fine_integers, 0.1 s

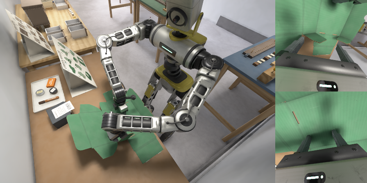R 414 -25 15, 0 0 -100, 11 99 0, 71. L 492 146 116, -30 3 -95, -95 10 30, 109. Base. Camera 622 379 806, -40 -47 -79, -79 62 3
41380,-2481,1479,1717,31323,12,7079,49181,14617,11577,19457,-21699,-3335,10850,0,0,0

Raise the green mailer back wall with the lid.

41206,-2711,307,1564,31375,4,7098,48963,14660,11177,19441,-21694,-3337,10850,-6,0,2
